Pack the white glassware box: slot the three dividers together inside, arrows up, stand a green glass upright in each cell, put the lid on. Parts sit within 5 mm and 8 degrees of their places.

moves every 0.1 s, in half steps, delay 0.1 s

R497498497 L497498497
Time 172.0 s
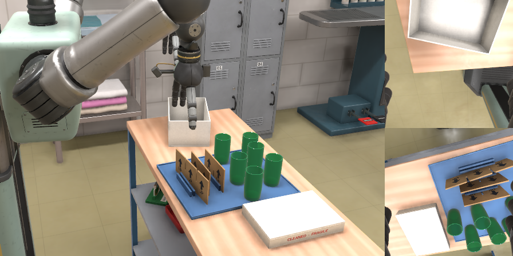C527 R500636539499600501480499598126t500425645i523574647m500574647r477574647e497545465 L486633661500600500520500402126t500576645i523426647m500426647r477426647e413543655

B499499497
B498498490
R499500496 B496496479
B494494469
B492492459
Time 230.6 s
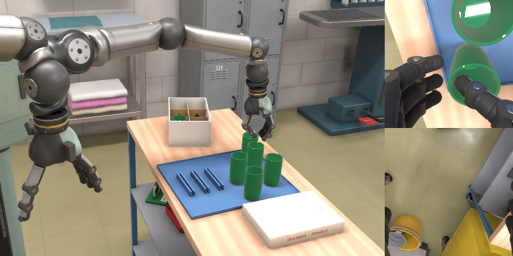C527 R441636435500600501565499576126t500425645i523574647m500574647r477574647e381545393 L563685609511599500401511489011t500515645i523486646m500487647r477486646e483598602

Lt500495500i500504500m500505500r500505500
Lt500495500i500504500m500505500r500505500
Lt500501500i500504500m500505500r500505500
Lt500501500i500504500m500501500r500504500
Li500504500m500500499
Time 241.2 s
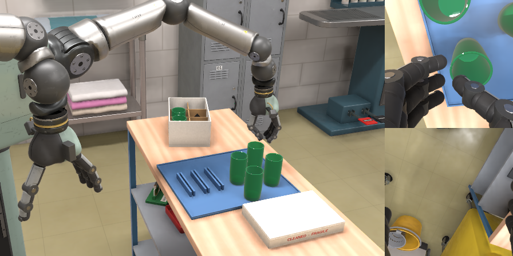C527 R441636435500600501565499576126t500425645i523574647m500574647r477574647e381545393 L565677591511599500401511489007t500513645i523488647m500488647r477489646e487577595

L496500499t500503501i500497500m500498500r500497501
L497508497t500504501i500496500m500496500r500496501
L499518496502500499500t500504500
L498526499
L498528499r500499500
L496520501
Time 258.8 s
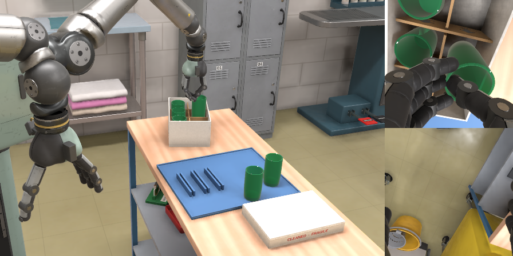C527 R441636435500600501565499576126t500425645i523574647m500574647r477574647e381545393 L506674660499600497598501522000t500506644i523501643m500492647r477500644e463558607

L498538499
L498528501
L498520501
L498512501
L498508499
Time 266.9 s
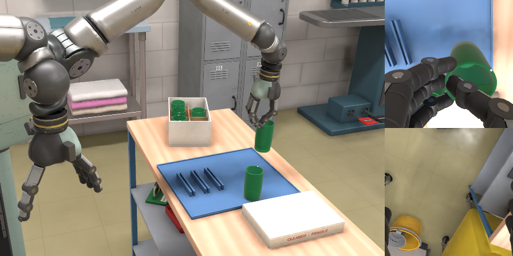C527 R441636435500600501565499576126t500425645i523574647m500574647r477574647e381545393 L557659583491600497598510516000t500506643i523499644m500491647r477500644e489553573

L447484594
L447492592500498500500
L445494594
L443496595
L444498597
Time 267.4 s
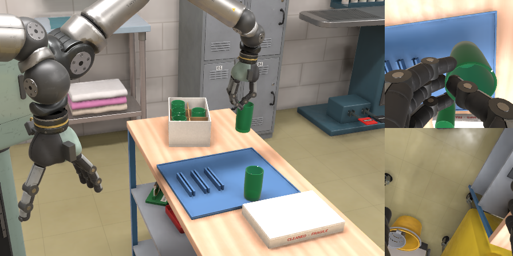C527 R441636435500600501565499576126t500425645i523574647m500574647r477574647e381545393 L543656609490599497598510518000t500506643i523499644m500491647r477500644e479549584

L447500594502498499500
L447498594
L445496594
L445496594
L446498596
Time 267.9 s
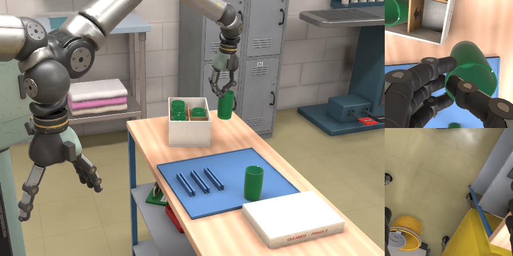C527 R441636435500600501565499576126t500425645i523574647m500574647r477574647e381545393 L529656635490600497598510519000t500506643i523499644m500491647r477500644e473550593

L447498594500498500500
L447498594
L445498594502498499500
L447498594
L451498584
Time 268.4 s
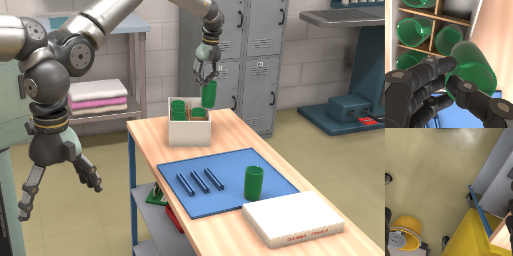C527 R441636435500600501565499576126t500425645i523574647m500574647r477574647e381545393 L514657661490599497597510521000t500506643i523499644m500491647r477500644e468557602

L458498572t500480488m500521490r500506497
L471496552
L481496530
L489496513
hold
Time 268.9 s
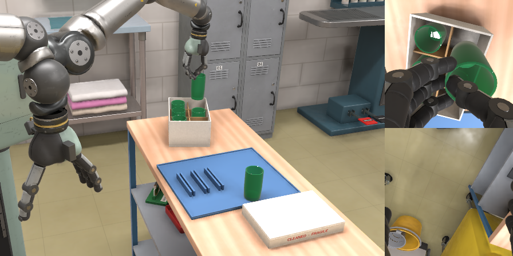C527 R441636435500600501565499576126t500425645i523574647m500574647r477574647e380545393 L505657678491600497597510521000t500506643i523499644m500491647r477500644e466565609

L496496499500498500500
hold
hold
L498508499501500496500
L499520498502500491500
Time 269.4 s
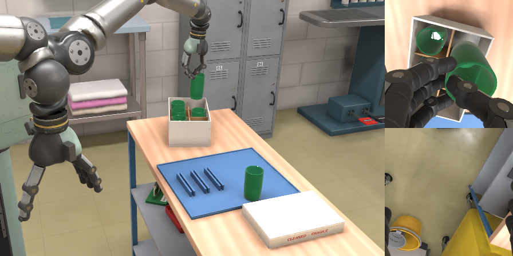C527 R441636435500600501565499576126t500425645i523574647m500574647r477574647e381545393 L505657678490599497597510522000t500506643i523499644m500491647r477500644e466565609

L498530499502500493500
L496540499
L498556499
L499564498
L498560499
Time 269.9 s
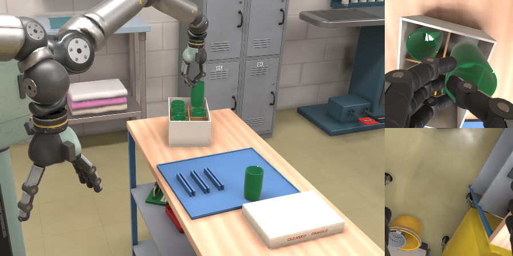C527 R441636435500600501565499576126t500425645i523574647m500574647r477574647e381545393 L505667678494600498597506522000t500506643i523499644m500491647r477500644e464569611

L498552499
L498544501
L496536499
L498528499
L498520501
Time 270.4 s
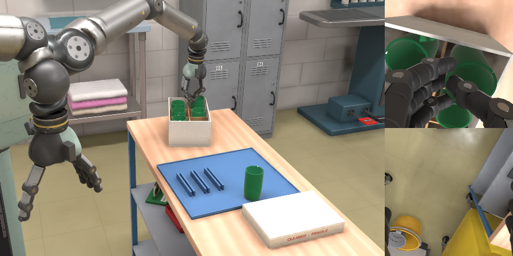C527 R441636435500600501565499576126t500425645i523574647m500574647r477574647e380545393 L505682678494600498597506522000t500506643i523499644m500491647r477500644e466578614

L498514499
L498508499
L496504499t500481489m500522489
hold
L498498499
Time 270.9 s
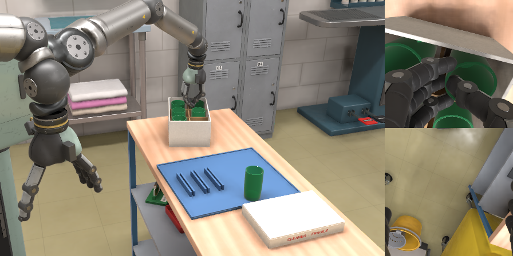C527 R441636435500600501565499576126t500425645i523574647m500574647r477574647e381545393 L505687678494600498597506522000t500506643i523499644m500491647r477500644e466582614

hold
hold
Lt500485492i500506497m500517492r500505497
Lt500495498i500502499m500506498r500502499
Lt500501500i500499500m500499500r500499500
hold
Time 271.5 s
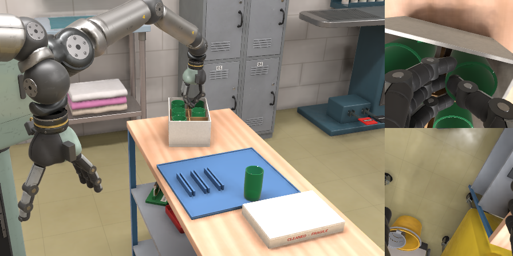C527 R441636435500600501565499576126t500425645i523574647m500574647r477574647e381545393 L505687678494600498597506522000t500506644i523499644m500491647r477500643e466582614

Li500499500m500499500r500499500
Lt500500499i500499500r500499500
Lt500503500i500497500m500497500r500497500
Li500496500r500496500
Lt500503499m500497499
Lt500501500i500499500m500498500
L498496501m500499500
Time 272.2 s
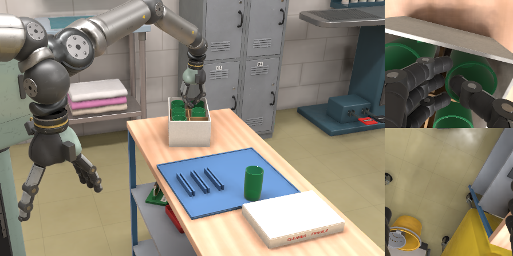C527 R441636435500600501565499576126t500425645i523574647m500574647r477574647e381545393 L505687678494600498597506522005t500510644i523494644m500487647r477496644e466582614

L498482501i500498500m500501500r500497501
L497462497t500501501i500497501r500496502
L500440479t500502501i500496502r500495502
L510430454500504500500i500496502m500501500r500496502
L521440428500506500500r500497501
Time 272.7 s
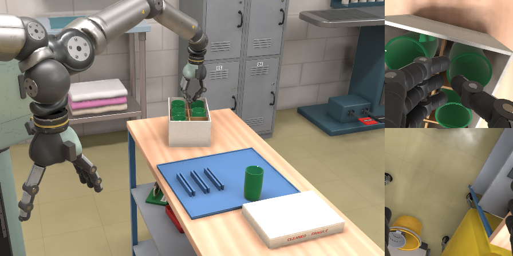C527 R441636435500600501565499576126t500425645i523574647m500574647r477574647e381545393 L505680676494600498597506522006t500512644i523491645m500488647r477492645e466575613

L526462408498506501500
L530482398498508501500t500501500
L532494398498508501500r500499500
L530498398498508501500
L529498396498508501500
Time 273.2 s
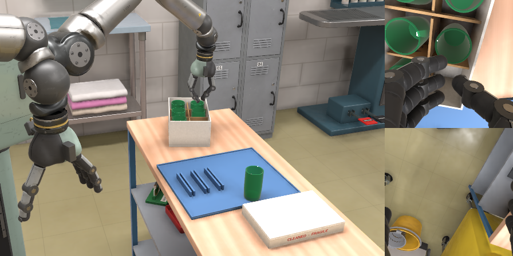C527 R441636435500600501565499576126t500425645i523574647m500574647r477574647e381545393 L513671652494600499599506515007t500513645i523489647m500488647r477489646e466557604

L531498394501508502500
L529498396501506502500
L529500396498508501500
L531500396498508501500
L531498396498508501500
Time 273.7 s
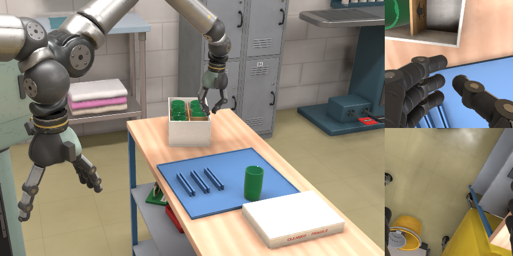C527 R441636435500600501565499576126t500425645i523574647m500574647r477574647e381545393 L523671624492600499599508508007t500513645i523489647m500488647r477489646e470550596

L531498396498508501500
L529498396500508500500
L529500394500508500500
L530498398500508500500
L531498396498508501500
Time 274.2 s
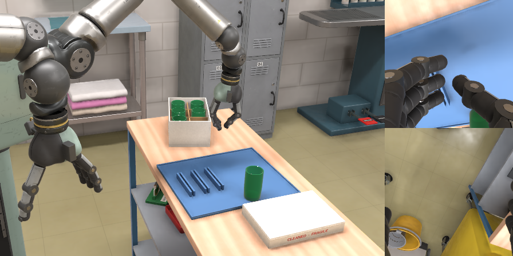C527 R441636435500600501565499576126t500425645i523574647m500574647r477574647e381545393 L532671595492600500600508500007t500513645i523489647m500488647r477489646e476549589

L531498396498508501500
L530500398500506500500
L530502398500506500500
L530504400499508502500
L527512409498508501500
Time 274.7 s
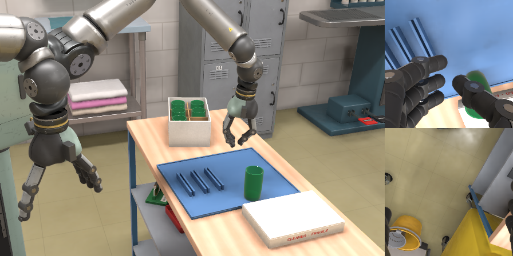C527 R441636435500600501565499576126t500425645i523574647m500574647r477574647e381545393 L541671567491600501599509493007t500513645i523489647m500488647r477489646e485552579

L521518426500506500500
L513520451
L505518474
L500510492
hold
